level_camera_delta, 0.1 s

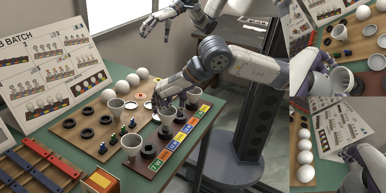R 52 371 1031, -30 94 -15, -84 -34 -43, 96, tips 15 -12 123, 21 106 124, 4 106 125, -13 107 122, -28 104 102. L 73 433 584, 0 100 0, 99 0 -16, 36, tips 15 -12 124, 15 -81 125, 6 -45 62, -10 -42 56, -22 -42 51. Base. Camera 1358, 1 55 84, 100 -1 0

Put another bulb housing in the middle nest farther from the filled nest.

R500500500t500500500r500500500 L500513500500499500484t501488499i501511499m500500500r500500500l501501501 B500500500
